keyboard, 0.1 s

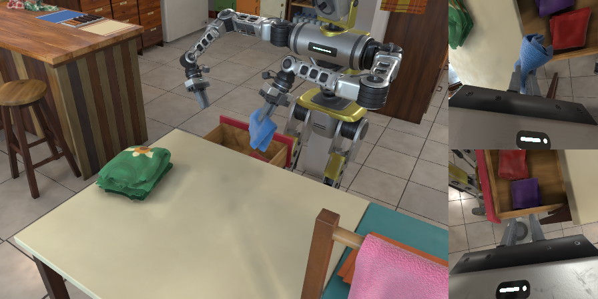R -79 775 1482, 34 80 -49, -54 -26 -80, 26. L 143 679 1198, -43 88 -19, 81 47 35, 11. Base. Camera 1659, 0 56 83, 100 -1 0

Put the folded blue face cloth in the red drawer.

L> a3 f3 w7 q3 x5
